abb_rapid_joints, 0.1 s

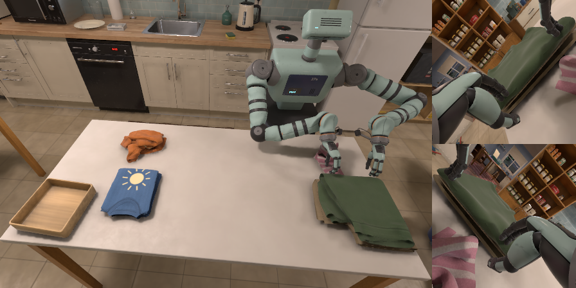R joints 61 12 -52 107 44 -124 107, 504 62 879, 26 2 -97, 96 8 26, 37, tips 13 14 105, 18 64 105, 3 64 105. L joints 45 75 -43 129 49 -68 83, 514 230 879, 26 -5 -97, -95 19 -26, 37, tips 12 -15 105, 18 -64 106, 3 -64 106. Torso joints 188. Base. Camera 1130 -440 1610, -72 1 -70, -1 100 2
T_ROB_R: MoveAbsJ [61.3,11.9,-52.4,106.8,43.5,-123.7,107.5], vmax, fine, tool0;
T_ROB_R: g_MoveTo 36.8;
T_ROB_R: Set_thumb [12.6,14.5,104.7];
T_ROB_R: Set_index [17.8,63.7,105.3];
T_ROB_R: Set_middle [3.1,64.1,105.1];
T_ROB_L: MoveAbsJ [45.0,75.1,-42.8,129.2,48.8,-68.4,82.8], vmax, fine, tool0;
T_ROB_L: g_MoveTo 36.5;
T_ROB_L: Set_thumb [12.3,-14.8,104.7];
T_ROB_L: Set_index [17.5,-63.9,105.6];
T_ROB_L: Set_middle [3.1,-63.9,105.5];
Set_torso [188.3];
Set_base [0.0,0.0,0.0];

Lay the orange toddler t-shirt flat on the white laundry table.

T_ROB_R: MoveAbsJ [61.2,11.8,-51.9,107.4,44.0,-124.7,107.5], vmax, fine, tool0;
T_ROB_R: g_MoveTo 37.0;
T_ROB_R: Set_thumb [12.7,14.6,104.8];
T_ROB_R: Set_middle [3.1,64.8,104.7];
T_ROB_L: MoveAbsJ [45.2,75.4,-42.6,129.6,49.5,-68.8,83.0], vmax, fine, tool0;
T_ROB_L: g_MoveTo 36.0;
T_ROB_L: Set_thumb [12.4,-14.5,104.6];
T_ROB_L: Set_index [17.5,-64.1,105.3];
T_ROB_L: Set_middle [3.0,-64.0,105.5];
Set_base [0.0,0.2,0.0];
